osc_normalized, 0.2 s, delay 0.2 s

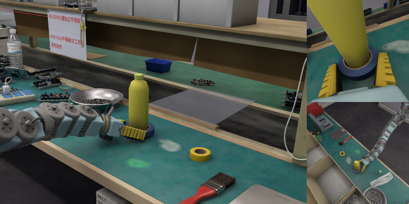R 749 312 17, 90 23 -37, 25 -97 0, 92. Base. Camera 288 -794 524, 41 85 -32, 90 -43 2

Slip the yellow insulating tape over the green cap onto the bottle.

[-0.065, -0.019, 0.026, 0.000, 0.000, 0.000, -1.00, 0.000, 0.000, 0.000]
